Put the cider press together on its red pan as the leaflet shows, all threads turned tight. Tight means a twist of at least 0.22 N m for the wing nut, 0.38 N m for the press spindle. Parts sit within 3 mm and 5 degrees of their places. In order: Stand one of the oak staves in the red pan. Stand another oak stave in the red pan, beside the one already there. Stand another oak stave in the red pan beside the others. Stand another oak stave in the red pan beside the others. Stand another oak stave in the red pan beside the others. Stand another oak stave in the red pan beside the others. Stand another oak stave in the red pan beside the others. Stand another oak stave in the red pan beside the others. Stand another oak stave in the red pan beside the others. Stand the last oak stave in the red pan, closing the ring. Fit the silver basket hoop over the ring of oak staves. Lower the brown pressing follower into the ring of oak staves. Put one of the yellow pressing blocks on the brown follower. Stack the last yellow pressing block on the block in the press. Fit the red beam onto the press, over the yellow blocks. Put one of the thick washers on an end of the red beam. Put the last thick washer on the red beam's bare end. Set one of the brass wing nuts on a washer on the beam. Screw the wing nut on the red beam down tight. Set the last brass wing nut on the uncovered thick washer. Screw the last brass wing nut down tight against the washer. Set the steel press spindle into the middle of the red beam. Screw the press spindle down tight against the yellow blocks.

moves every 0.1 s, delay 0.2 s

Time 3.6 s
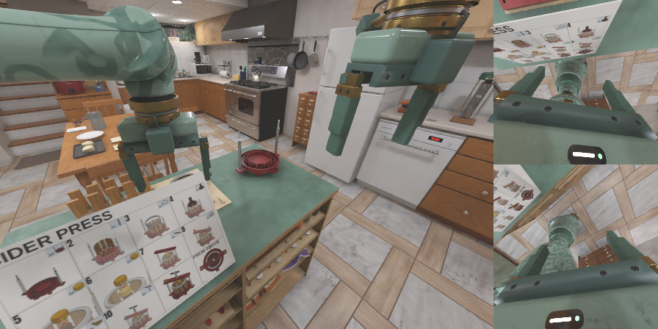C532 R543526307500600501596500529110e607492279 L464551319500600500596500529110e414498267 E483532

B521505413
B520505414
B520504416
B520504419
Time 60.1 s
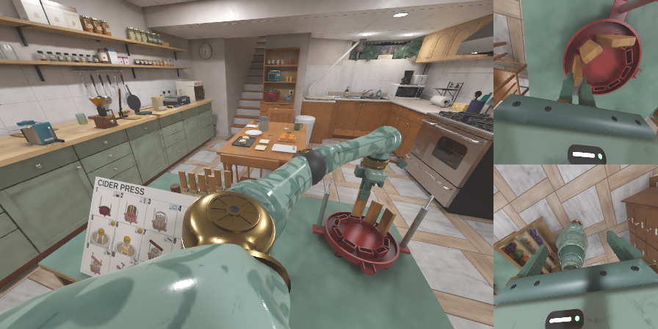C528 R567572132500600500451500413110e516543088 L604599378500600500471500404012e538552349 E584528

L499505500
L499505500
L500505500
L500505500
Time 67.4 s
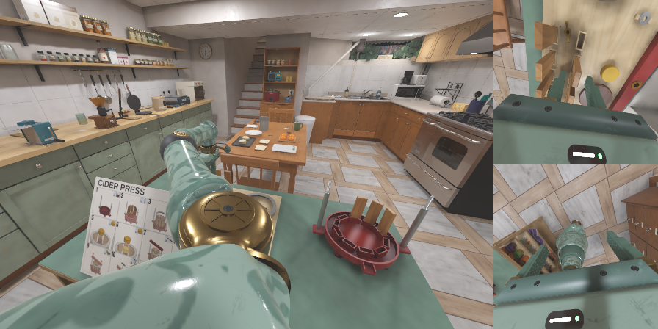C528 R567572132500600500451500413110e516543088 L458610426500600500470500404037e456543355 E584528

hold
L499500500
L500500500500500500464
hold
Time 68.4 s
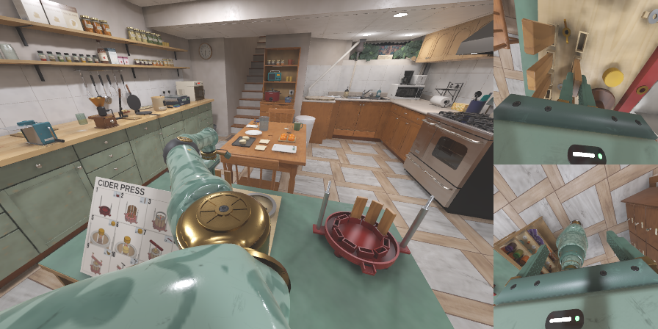C528 R567572132500600500451500413110e516543088 L458613426500600500470500404012e456545355 E584528

L500474499
L503471498500499500500
L515471494500496500500
L531474488500493500500
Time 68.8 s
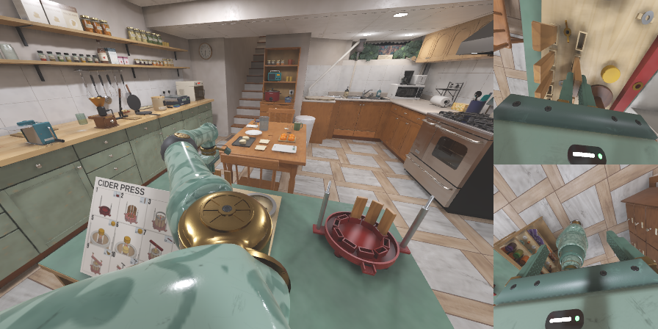C528 R567572132500600500451500413110e516543088 L458604426500600500471500404012e455540354 E584528

L547480481500490500500
L559485476499487500500
L566487474499486499500
L567488474499486499500
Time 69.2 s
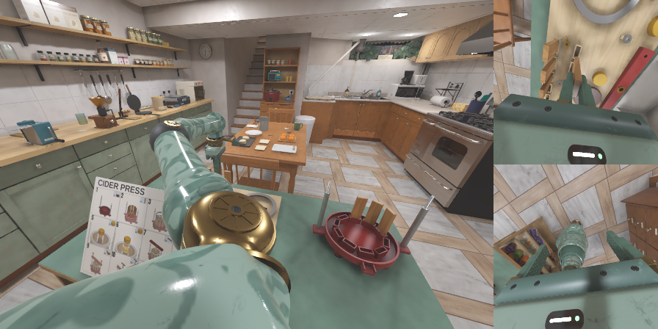C528 R567572132500600500451500413110e516543088 L472595421499600501482501402012e452531351 E584528

L566488474499485499500
L566488474499485499500e520490508
L566488474499486499500e523494510
L566488474500486500500e527496511
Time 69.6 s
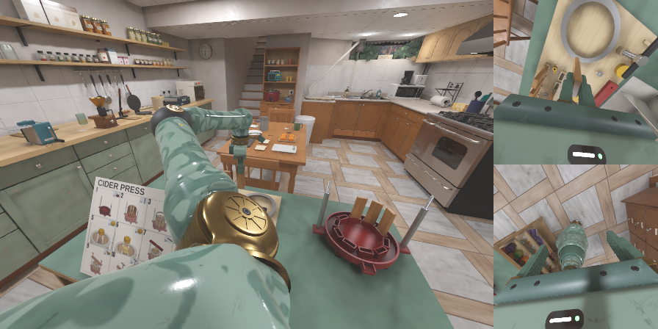C528 R567572132500600500451500413110e516543088 L500590410500600500503500400012e458524353 E584528

L566488474500485500500
L565488475500485499500
L565487475499486499500
L564487475499486499500
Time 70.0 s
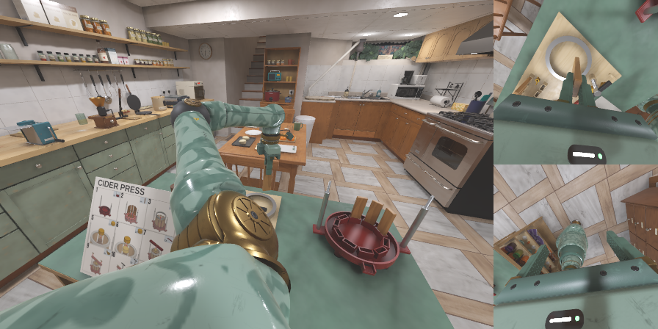C528 R567572132500600500451500413110e516543088 L527585399499600501523501403012e471523358 E584528

L557489477500488500500e540529513
L548491479500489500500e540547512
L543492481500489499500e546564507
L544491480500489499500e554557500
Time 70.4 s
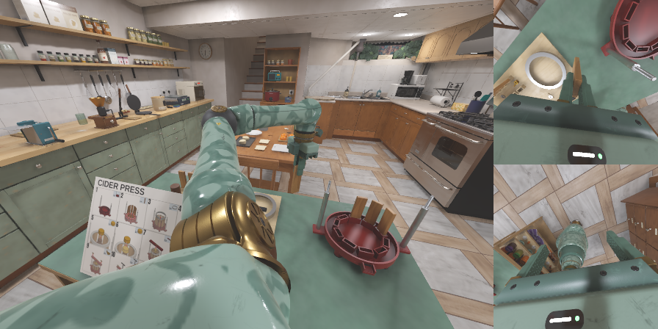C528 R567573132500600500451500413110e516543088 L554580388499600499543500410012e488535364 E584528

L546491478501490500500
L551487473502490500500
L555487468501488500500e552494488
L557485463501486499500e550482486
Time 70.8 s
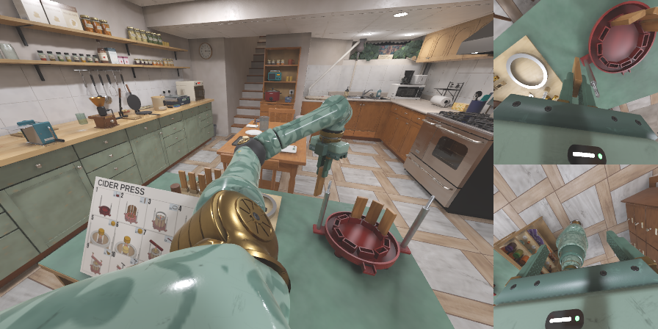C528 R567572132500600500451500413110e516543088 L570576380500600499555500416012e510551362 E584528

L557485460501486499500e549478482
L556488457500486499500e547477478
L555492457500486499500e547480473
L549506461501487499500e540491473
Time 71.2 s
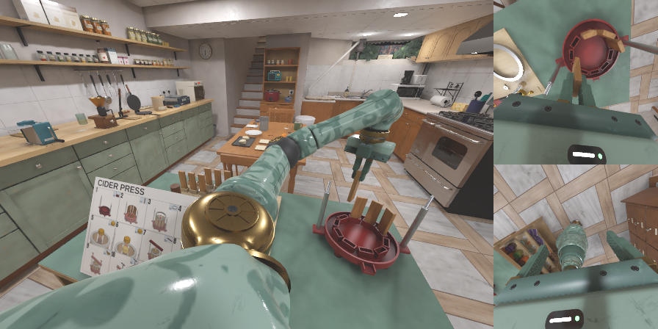C528 R567573132500600500451500413110e516543088 L594571365499600500570500428012e531543354 E584528

L539530469501489499500e530511478
L525549480500493499500
L511557492
L503551499
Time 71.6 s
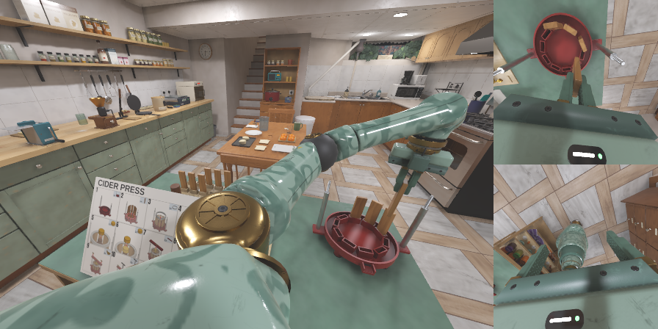C528 R567572132500600500451500413110e516543088 L613578350499600500581501442012e544544345 E584528

L499538501
L499523501
L499509500
L499502500
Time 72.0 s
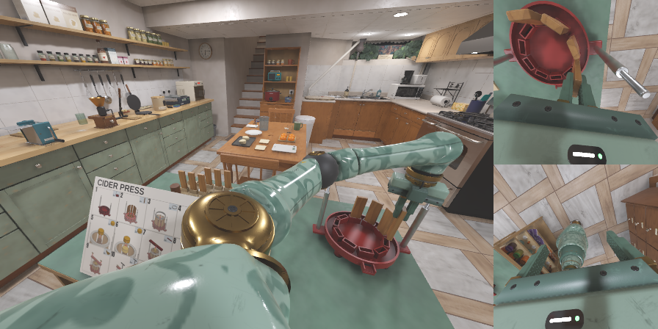C528 R567572132500600500451500413110e516543088 L615597349499600500582500443012e543553345 E584528

hold
hold
hold
hold
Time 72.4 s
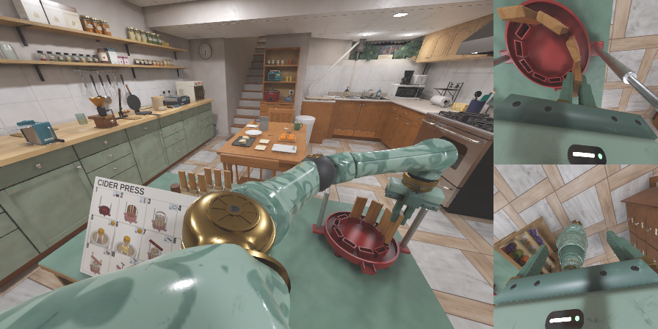C528 R567572132500600500451500413110e516543088 L614598349500600500582500442012e543553345 E584528

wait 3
L500499500
hold
L500500500
L501501500500499499500
L501502500
L500504500
L499505500
L499505500
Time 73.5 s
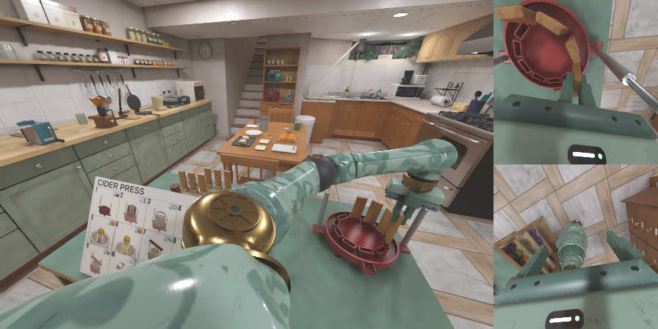C528 R567572132500600500451500413110e516543088 L615599349501600500582500443012e543554345 E584528

L500505500
L500505500
L500505500
L500505500
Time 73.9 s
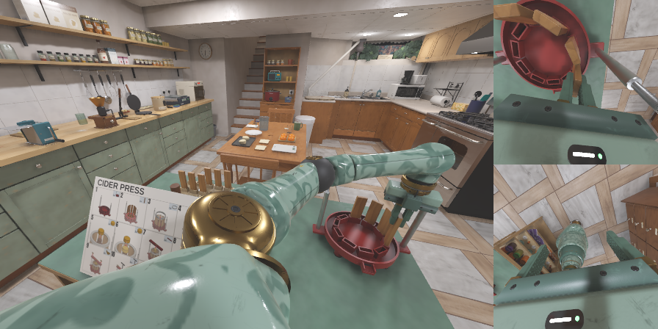C528 R567572132500600500451500413110e516543088 L615601349500600500582500443012e543555345 E584528

L500505500
L500506500
L500506500
L500505500
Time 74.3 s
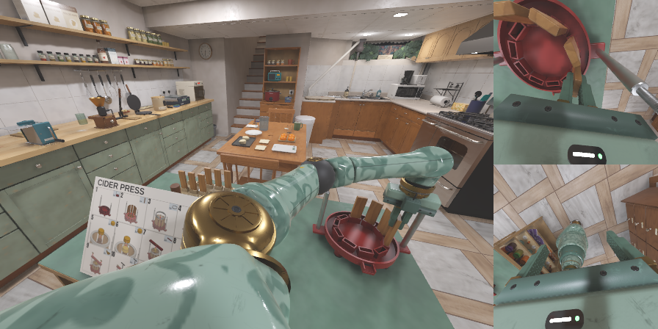C528 R567572132500600500451500413110e516543088 L615604349500600500582500443012e543556345 E584528

L500505500
L500505501
L499505501
L499506501
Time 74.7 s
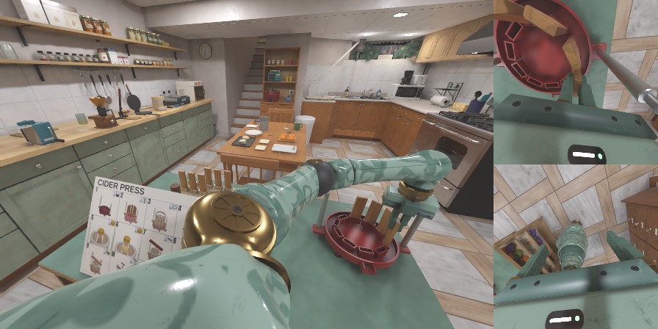C528 R567572132500600500451500413110e516543088 L615606349500600500582500443012e543557344 E584528

L500500501
hold
hold
hold
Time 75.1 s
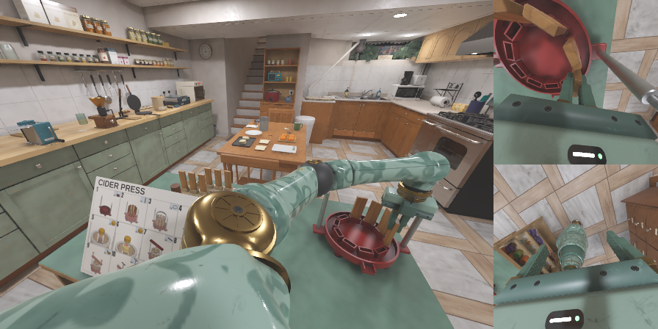C528 R567572132500600500451500413110e516543088 L615606349500600500582499443012e543557345 E584528

hold
hold
L500500500500500500515
hold
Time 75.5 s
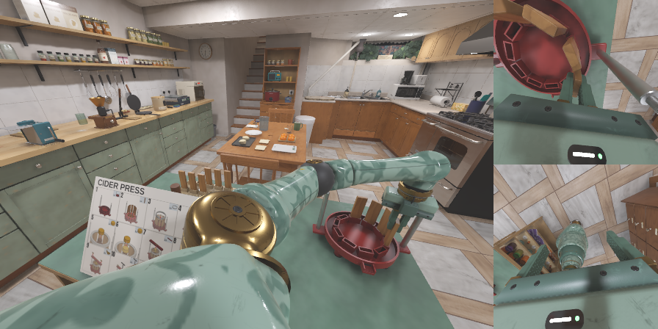C528 R567572132500600500451500413110e516543088 L615606349500600500582500443012e543557345 E584528

hold
L499495500
L499487500
L500475500
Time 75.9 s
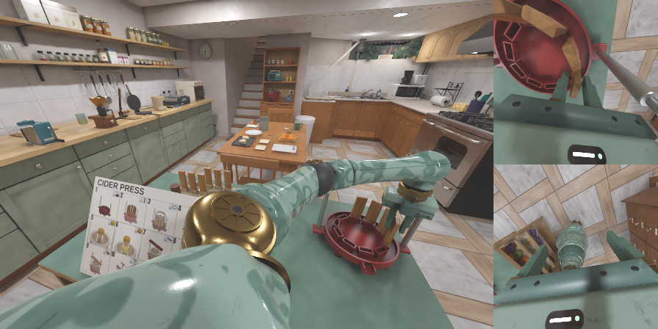C528 R567572132500600500451500413110e516543088 L615606349500600500582500443027e542557345 E584528

L500463500
L500451500
L500443500
L500442500
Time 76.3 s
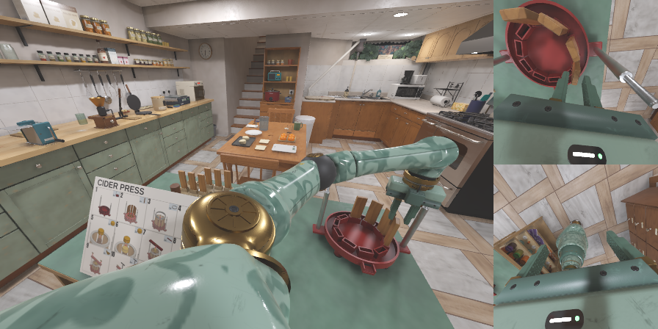C528 R567572132500600500451500413110e516543088 L615591349501600500582499443027e543550345 E584528

L500449500
L500460500
L500473500
L499484500
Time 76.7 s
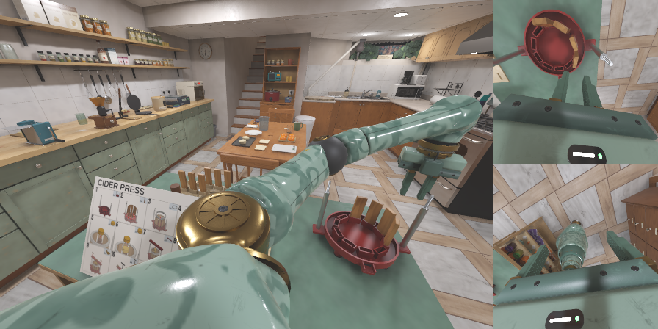C528 R567572132500600500451500413110e516543088 L615570349501600499582499443027e546538343 E584528

hold
hold
L500500500
hold
